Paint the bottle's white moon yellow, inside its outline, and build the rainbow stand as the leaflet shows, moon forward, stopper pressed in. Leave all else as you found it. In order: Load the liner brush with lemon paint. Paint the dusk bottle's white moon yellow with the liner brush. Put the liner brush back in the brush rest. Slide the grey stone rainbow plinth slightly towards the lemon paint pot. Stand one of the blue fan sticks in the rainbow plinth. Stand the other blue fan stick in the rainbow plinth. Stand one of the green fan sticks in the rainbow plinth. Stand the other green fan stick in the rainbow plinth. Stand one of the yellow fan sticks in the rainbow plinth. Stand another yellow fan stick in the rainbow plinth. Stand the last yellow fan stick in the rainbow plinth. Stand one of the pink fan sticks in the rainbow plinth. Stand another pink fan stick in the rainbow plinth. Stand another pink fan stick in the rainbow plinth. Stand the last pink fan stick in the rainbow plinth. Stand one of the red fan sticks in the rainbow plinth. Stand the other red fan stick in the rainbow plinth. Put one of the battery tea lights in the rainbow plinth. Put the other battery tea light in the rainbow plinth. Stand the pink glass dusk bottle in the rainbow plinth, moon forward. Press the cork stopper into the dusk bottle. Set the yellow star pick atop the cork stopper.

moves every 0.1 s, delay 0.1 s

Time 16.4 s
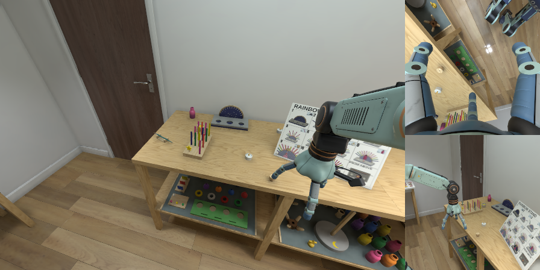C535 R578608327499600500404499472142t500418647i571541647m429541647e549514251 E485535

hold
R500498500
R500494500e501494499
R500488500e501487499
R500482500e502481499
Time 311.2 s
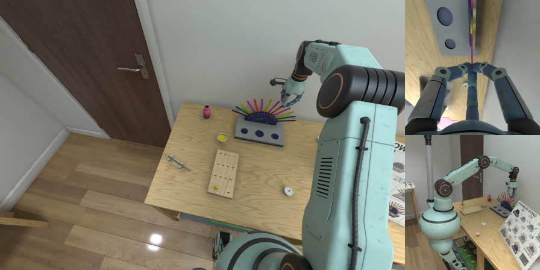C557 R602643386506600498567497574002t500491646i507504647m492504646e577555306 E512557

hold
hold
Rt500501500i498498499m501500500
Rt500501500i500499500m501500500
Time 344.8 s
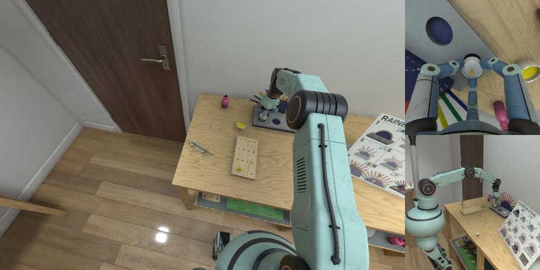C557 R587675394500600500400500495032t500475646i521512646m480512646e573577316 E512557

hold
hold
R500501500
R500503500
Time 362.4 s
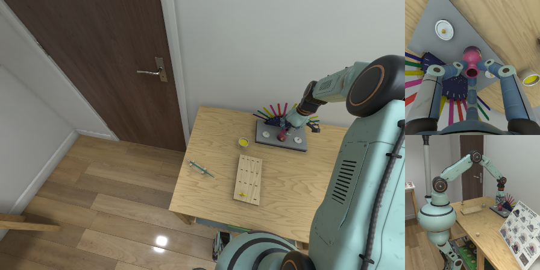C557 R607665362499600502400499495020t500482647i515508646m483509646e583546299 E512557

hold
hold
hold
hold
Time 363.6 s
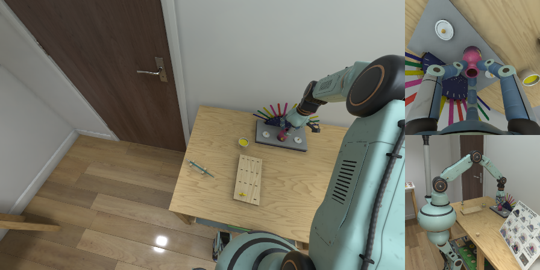C557 R607665362499600502400499495020t500482647i515508646m483509646e583546299 E512557

Rt499517492
Rt499517492
Rt499516492
Rt499516492
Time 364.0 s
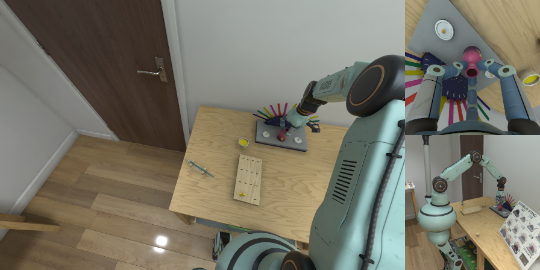C557 R607665362499600502400499495020t500482647i515508646m483509646e583546299 E512557

Rt499516492
Rt499516492
Rt499516492
R500500500t499516492
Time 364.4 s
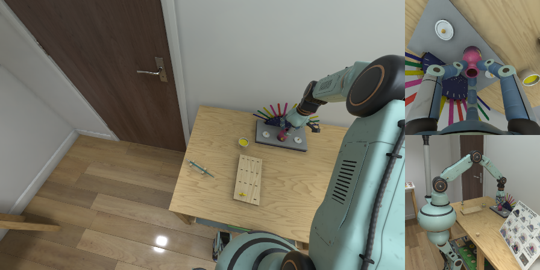C557 R607665362499600502400499495020t500482647i515508646m483509646e583546299 E512557

Rt499516492i484489490
Rt499516493
Rt499516493
R500500500t499516492
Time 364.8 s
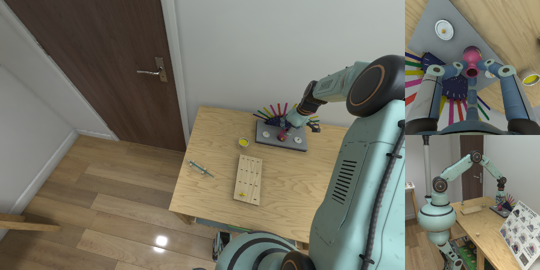C557 R607665362499600502400499495021t500482646i515508646m483509647e583546299 E512557

Rt499517492
Rt499517492
Rt499517492
Rt499513494i487492493m515491492
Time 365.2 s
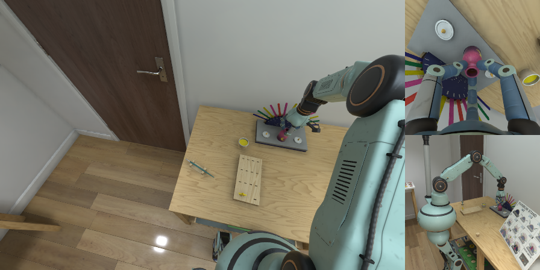C557 R607665362499600502400499495021t500482647i515508646m483509646e583546299 E512557

Rt500504498i495497498m505497498
Rt500499500i501500500m499500500
Rt500497500i503501500m497501500
Rt500495500i504502500m496502500
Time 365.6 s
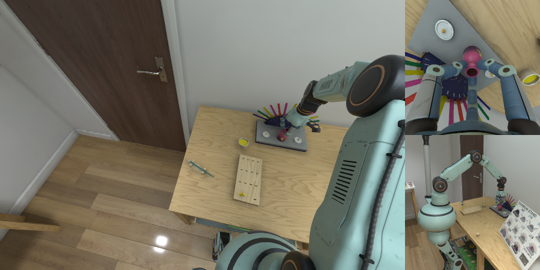C557 R607665362499600502400499495023t500480647i516509647m482510647e584546299 E512557

Rt500491500i508505500m493504500
Rt500493500m495504500
Rt500497500i504503500m497502500
hold
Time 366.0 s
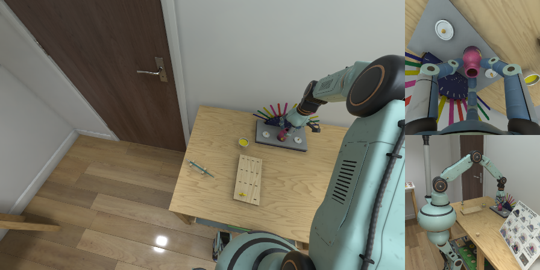C557 R607665362499600502400499495038t500472647i523513647m476513647e583546299 E512557

hold
R500498500
R500490500
R501481498500501500500
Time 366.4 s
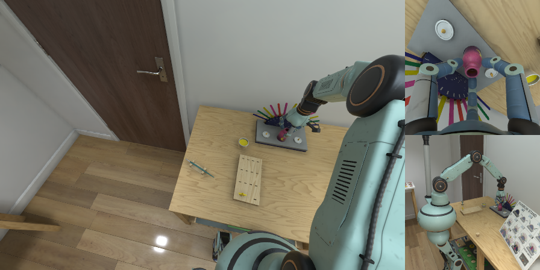C557 R607665362499600502400499495040t500472647i524514647m476514647e583546299 E512557

R506478490500503500500
R513479481500506500500
R522483468500510500500
R530486457499513500500
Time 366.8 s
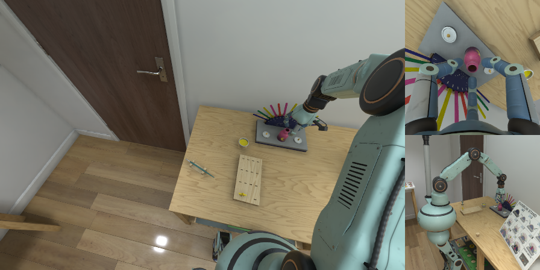C557 R610656358499600502400499500040t500472647i524514647m476514647e584540294 E512557

R535491451499515501500
R536495449499515501500
R536501448499516500500
R536505448499516499500
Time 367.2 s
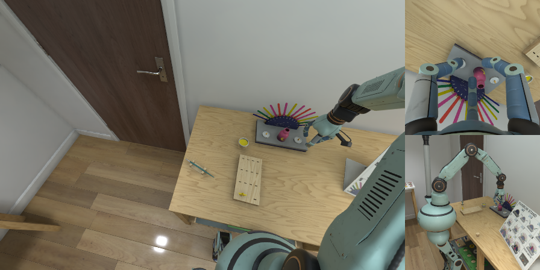C557 R622652341498600502402498518040t500472647i524514647m476514647e589531283 E512557

R536509449499515500500
R535511450499515500500
R535514450499516500500
R536516450499516499500
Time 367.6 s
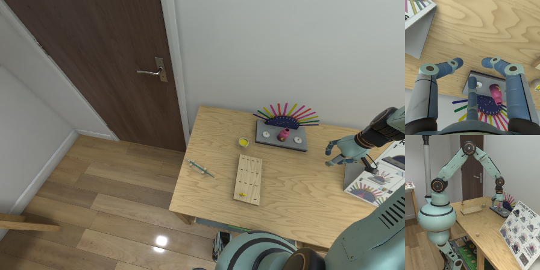C557 R639655316499600502410498543040t500472647i524514647m476514647e598529274 E512557

R536517449499515499500
R535517451499515499500
R535517450499515500500
R535516451499515500500
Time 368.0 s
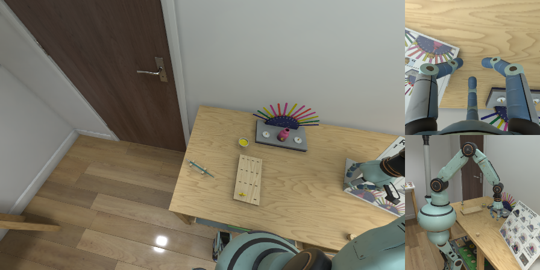C557 R655663295499600502422498563040t500472647i524514647m476514647e609532266 E512557

R533514453499515499500
R531512455499514499500
R524509465499511499500
R517505477499507499500
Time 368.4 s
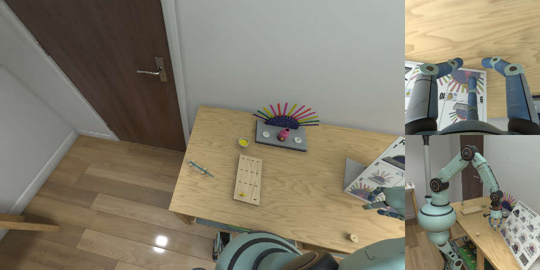C557 R669669274499600501438499578040t500472647i524514647m476514647e620536257 E512557

R508502489
R502501497500501500500
hold
hold
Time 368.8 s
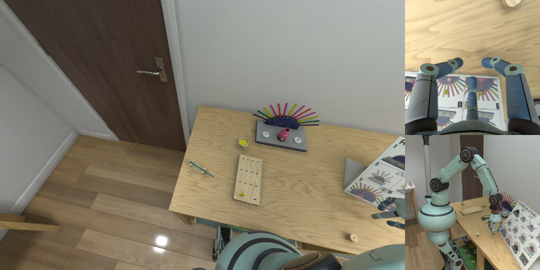C557 R674670268500600501443499582040t500472647i524514647m476514647e623538253 E512557

hold
hold
B496504500
B489511500
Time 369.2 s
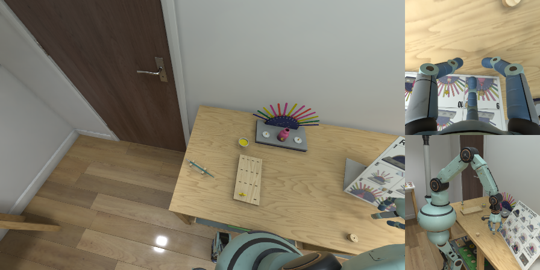C557 R674670268500600501443499582040t500472647i524514647m476514647e623538254 E512557

B481519500
B474525500
R498498498 B471529500
B469531500
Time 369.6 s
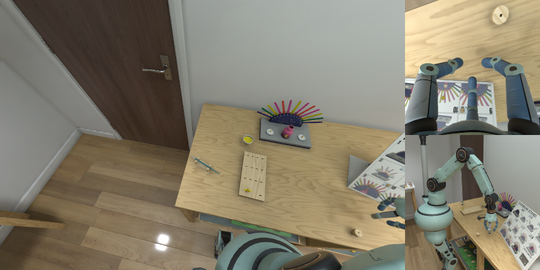C557 R674670268499600501443499582040t500472647i524514647m476514647e623538253 E512557

B471530500
B473527500
B480520500
B487512500
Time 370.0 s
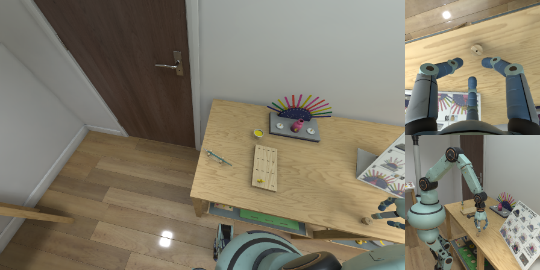C557 R674670268500600501443499582040t500472647i524514647m476514647e624538254 E512557

hold
hold
hold
hold
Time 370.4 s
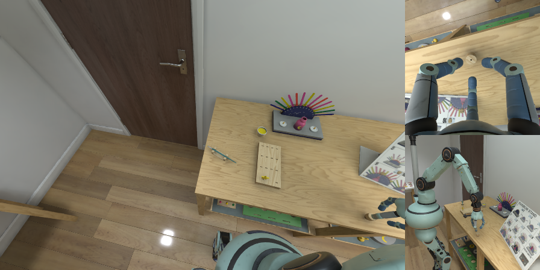C557 R674670268500600501443499582040t500472647i524514647m476514647e623538254 E512557

hold
hold
hold
hold
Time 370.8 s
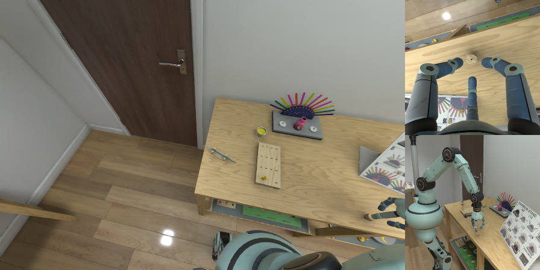C557 R674670268500600501443499582040t500472647i524514647m476514647e623538254 E512557

hold
hold
hold
hold
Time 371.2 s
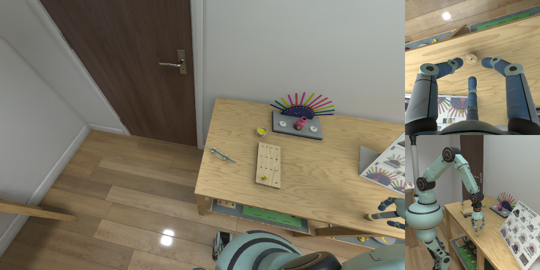C557 R674670268500600501443499582040t500472647i524514647m476514647e623538253 E512557

R501509501
R502519502
R502524502499500500500
R501524501
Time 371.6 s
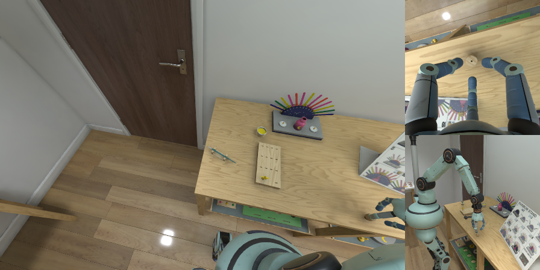C557 R675674268500600501443499582040t500472647i524514647m476514647e625541254 E512557

R501521501
R501516501
R500509500
hold
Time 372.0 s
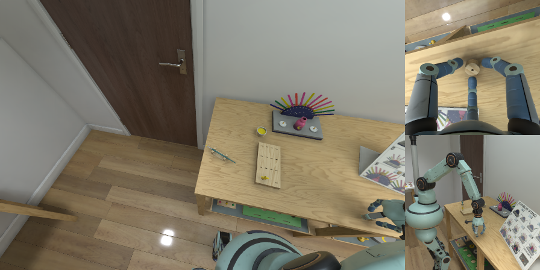C557 R675683269499600500443500582040t500472647i524514647m476514647e629547256 E512557

hold
Rt500506500i496498500m505497500
hold
Rt500506500i496498500m505497500
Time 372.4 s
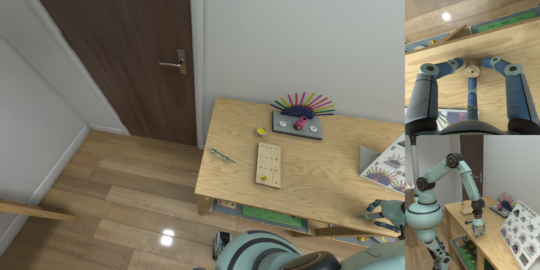C557 R675684269500600500443500582040t500472647i524514647m476514647e629548256 E512557

Rt500506500i496498500m505497500
Rt500506500i496498500m505497500
Rt500506500i496498500m505497500
Rt500502499i498499499m502499499
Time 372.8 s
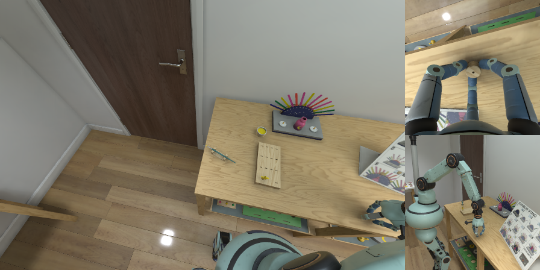C557 R675684268500600500443500582025t500481647i519511647m483510647e629548256 E512557

Rt500511494i487492493m514492492
Rt500520488i476485484m525486483
Rt500525485i469482478m531482477
Rm530483478
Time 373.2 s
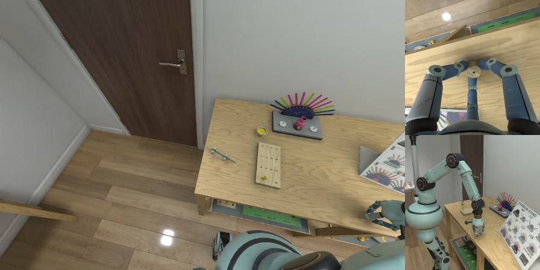C557 R675684268500600500443500582021t500483646i518511646m484509646e629548256 E512557

Rt500523487m529484479
hold
hold
hold
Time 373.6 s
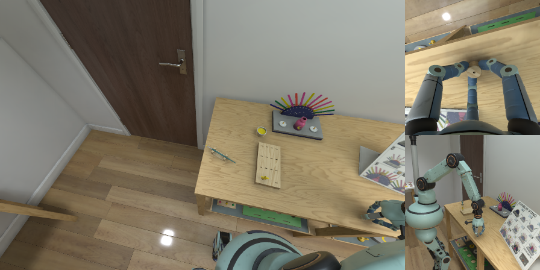C557 R675684268500600500443500582019t500484646i518511646m485508646e629548256 E512557

R500494500
R500488500
R500487500
R500489500
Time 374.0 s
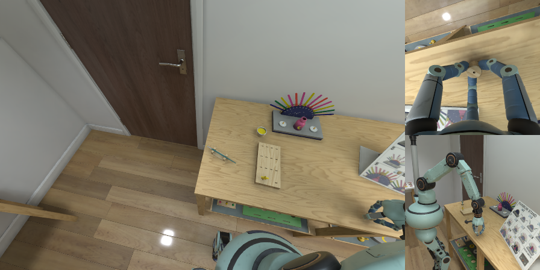C557 R675682268500600500443500582019t500484646i518511646m485508646e628546256 E512557

R500494500
hold
hold
hold
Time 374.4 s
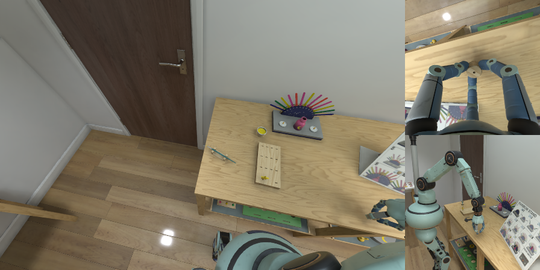C557 R675678268500600500443500582019t500484646i518511646m485508646e627544255 E512557

Ri469481478m529485479
hold
hold
hold
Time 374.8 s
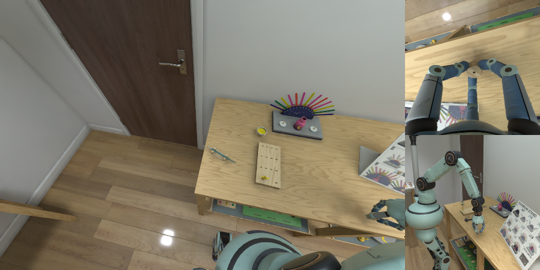C557 R675678268500600500443500582019t500484646i518510646m485508646e627544255 E512557

hold
hold
hold
hold
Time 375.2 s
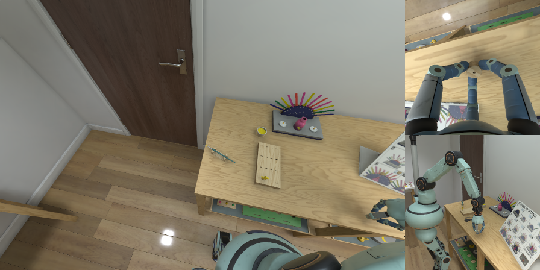C557 R675678268500600500443500582019t500484646i518510646m486508646e627544255 E512557

R496496512500502500500
R491493526500504500500
R485488541500505500500
R482484552500507500500i469482477m529486479
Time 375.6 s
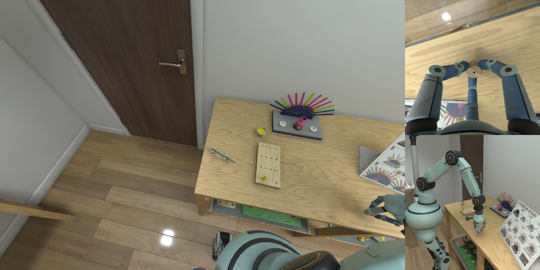C557 R673677274500600500446500584019t500484646i518510646m486508646e625543258 E512557

R480482556500508500500
R480480558501509500500
R480480556501509500500
R480479556501508500500
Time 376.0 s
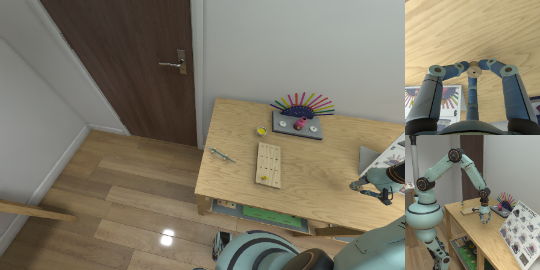C557 R666670294500600499454501589019t500484646i518510646m486509646e616540269 E512557

R479480558501508501500
R480481558501508501500
R480482558500509501500
R479484557500509501500
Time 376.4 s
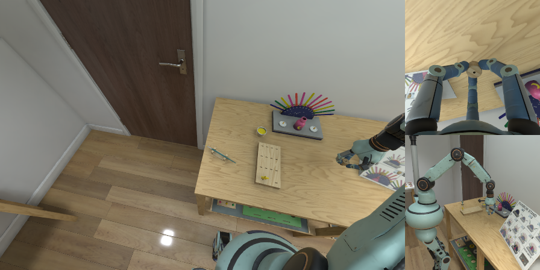C557 R656660322500600500467500595019t500484646i518510646m486509646e607540278 E512557

R479486559501508500500
R480488559501508500500
R479492560501508500500
R479496559501508500500
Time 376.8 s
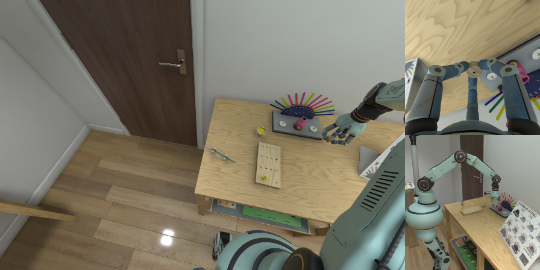C557 R646654347500600500480500598019t500484646i518510646m486509646e601545289 E512557

R480500557501508500500t501522487
R482503552501508501500
R486505541501506501500
R490505528501504500500
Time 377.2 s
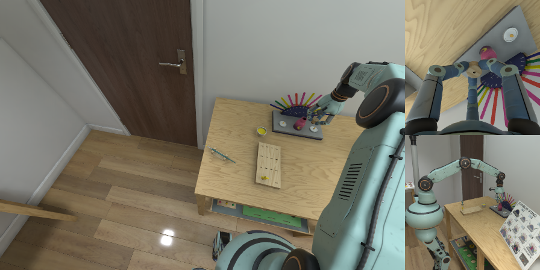C557 R638653372499600500492500600019t500484646i518510646m486509646e598560301 E512557

R495502514
hold
hold
hold
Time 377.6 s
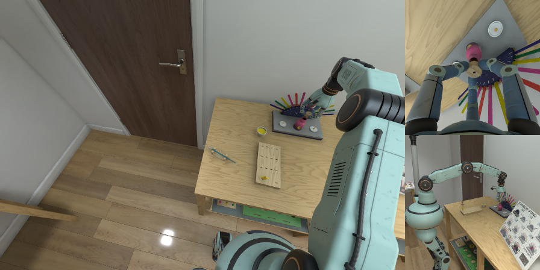C557 R634655379499600500496500600019t500484646i518510646m486509646e596568305 E512557

hold
Rt501522488m529486480
R501500500
hold
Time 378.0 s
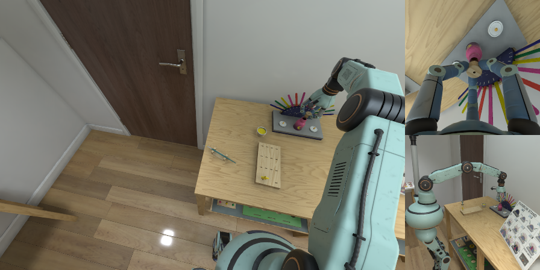C557 R635655379499600500496500600019t500484646i518510646m486509646e596568305 E512557

R501500500
hold
Rt501522488
Rt501522488i468483477
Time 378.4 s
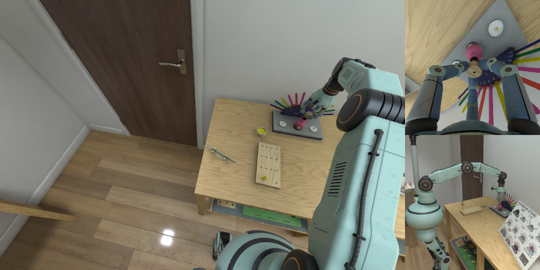C557 R635655379499600501496499600020t500484646i518510646m486509646e597568305 E512557

Rt501522488
Rt501521488
Rt501521488
R499502500t501521488
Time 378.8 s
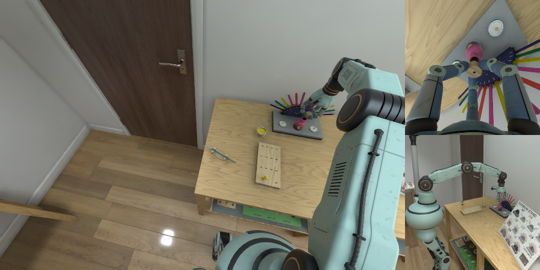C557 R635655379499600500496499600019t500485646i518511646m486509646e597568305 E512557

R499505500t501521488
R499506501t501521487
R499506501t501521487
R500505501t501521488i468482476
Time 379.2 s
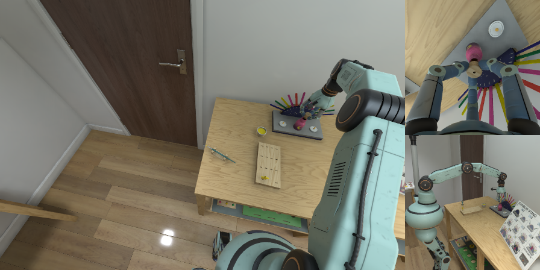C557 R635656379499600500496500600020t500485646i518510646m486509646e597569305 E512557

R501505501t501521488
R502506501t501521488
R502506501t501521488
R501506500t501521488
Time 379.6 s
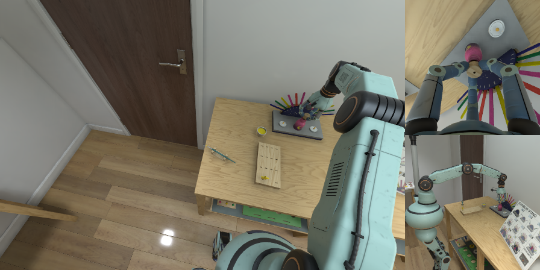C557 R635658380499600500496500600019t500485645i518511646m486509646e597571306 E512557

R500506500t501521488
R500506500t501521488m528486480
R500505500t501521488
R500505500t502521488
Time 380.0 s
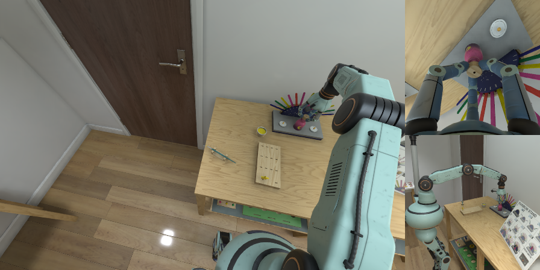C557 R635661380499600500496500600019t500485645i518511646m486509646e597572306 E512557

R500507500t502521488
R500509500t502521488
R500511500500500500500t502521489m528486481
R500513500t502521489i468483477
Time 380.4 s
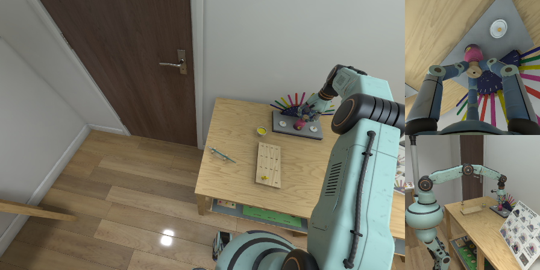C557 R635662380499600501496499600019t500485645i518510646m486509646e597573307 E512557

R501501501t500523487i470483480m529483479
hold
hold
hold
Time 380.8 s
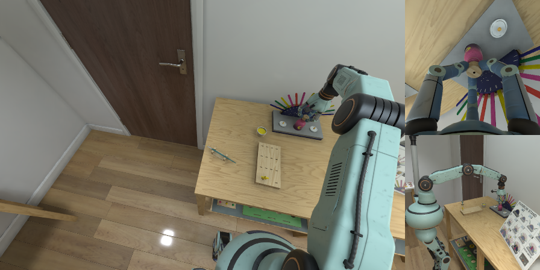C557 R635662380499600501495499600019t500484646i518511646m486508646e597573306 E512557

hold
hold
hold
hold
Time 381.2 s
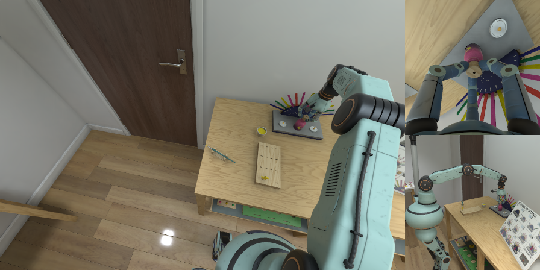C557 R635662380499600501495499600019t500484646i518510646m486508646e597573306 E512557

hold
hold
hold
hold
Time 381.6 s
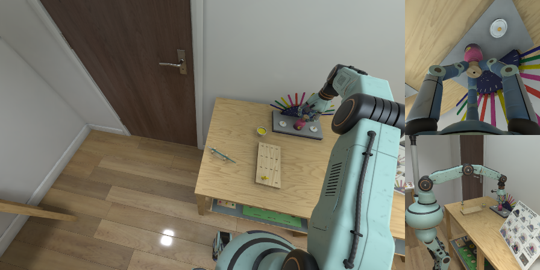C557 R635662380499600501495499600019t500484646i518510646m486508646e597573306 E512557

hold
hold
R500500500
hold
